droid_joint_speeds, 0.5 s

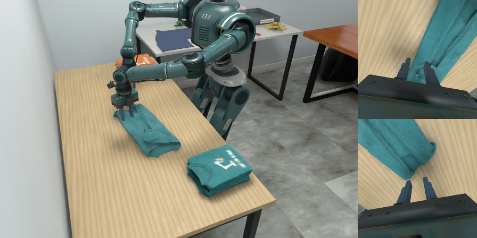R joints 95 13 -118 81 -84 63 0, 502 -39 893, 7 1 -100, 92 -39 6, 30. L joints 81 26 -94 62 -94 79 -38, 582 189 894, 0 0 -100, -97 -26 0, 35. Torso joints 431. Base. Camera 812 1251 1619, -34 -74 -57, -91 42 0

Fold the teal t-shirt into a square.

[0.06, 0.08, -0.10, 0.33, -0.26, -0.15, 0.95, 0.66, -0.01, -0.19, 0.00, -0.03, -0.10, -0.06, 0.87, 0.65, 0.000, 0.000, 0.000, 0.000]
